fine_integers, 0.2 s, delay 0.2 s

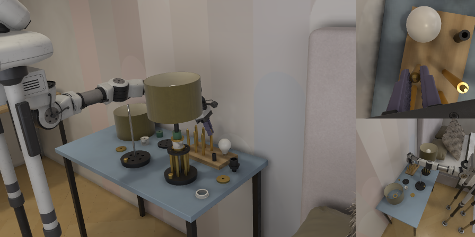R 949 -188 121, 11 -30 -95, -93 -36 0, 15. Base. Camera -259 -1215 802, 65 67 -35, 69 -72 -8
94878,-18824,12142,24122,-16545,4016,1452,0,0,0

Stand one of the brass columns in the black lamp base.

94879,-18830,13643,24122,-16553,4011,0,-5,20,0
